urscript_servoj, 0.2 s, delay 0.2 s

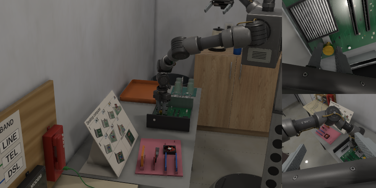R joints 123 30 -67 142 -51 -2 -27, 331 25 668, 26 83 -50, 95 -30 -1, 110. L joints 77 11 -127 62 -49 6 -144, 575 187 63, 0 0 -100, -93 36 0, 28. Torso joints 860. Base. Camera -126 1975 893, 40 -85 -35, -90 -43 1
servoj([2.1542, 0.5276, -1.1702, 2.4764, -0.8974, -0.0351, -0.4696]) # right
rq_move(0) # right
servoj([1.3526, 0.1875, -2.2177, 1.0805, -0.8589, 0.1019, -2.5073]) # left
rq_move(190) # left
set_torso([0.860])
set_base([0.000, 0.000, 0.0000])

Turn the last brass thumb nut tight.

servoj([1.2530, 0.2320, -1.9341, 1.0124, -1.0411, -0.0456, -1.6710]) # left
